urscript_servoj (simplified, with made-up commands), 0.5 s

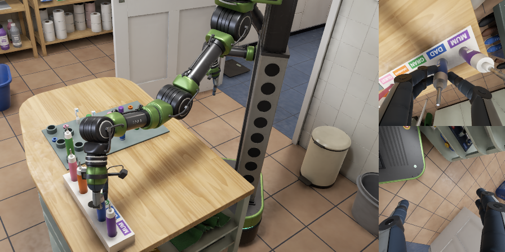R joints 0 -48 138 0 -109 0, 184 -219 760, 37 0 -93, 93 0 37, 126, tips 0 -75 146, 12 74 147, -12 74 147. L joints 59 52 56 -23 -79 -141, 410 841 944, 1 -5 -100, -17 98 -6, 17, tips 0 18 145, 12 -16 146, -12 -18 146. Torso joints 566. Base. Camera 103 1579 1806, 6 -80 -59, -99 -12 6
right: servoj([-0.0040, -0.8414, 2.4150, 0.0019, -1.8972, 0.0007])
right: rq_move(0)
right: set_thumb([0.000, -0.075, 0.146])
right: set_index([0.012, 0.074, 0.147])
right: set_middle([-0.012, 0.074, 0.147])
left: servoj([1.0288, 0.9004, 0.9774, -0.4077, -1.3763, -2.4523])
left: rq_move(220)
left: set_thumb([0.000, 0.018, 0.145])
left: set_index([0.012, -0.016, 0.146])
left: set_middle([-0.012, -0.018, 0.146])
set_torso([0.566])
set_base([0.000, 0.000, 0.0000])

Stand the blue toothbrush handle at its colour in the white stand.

left: rq_move(197)
left: set_thumb([0.000, 0.023, 0.145])
left: set_index([0.012, -0.022, 0.146])
left: set_middle([-0.012, -0.023, 0.147])
set_base([0.000, 0.000, -0.0002])
